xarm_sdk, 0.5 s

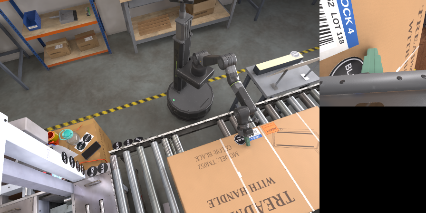R 778 -453 887, 66 -35 -66, 58 -32 75, 0. Base. Camera 698 -1126 2158, -38 34 -86, 74 67 -6
arm.set_servo_cartesian([778.2, -453.5, 887.5, 131.4, -0.7, 61.5])
arm.set_gripper_position(0)
base.move(0.0, 0.0, 0.0)

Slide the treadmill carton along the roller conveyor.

arm.set_servo_cartesian([773.5, -461.6, 871.8, 133.1, 0.0, 60.7])
base.move(-58.1, -103.6, -0.1)
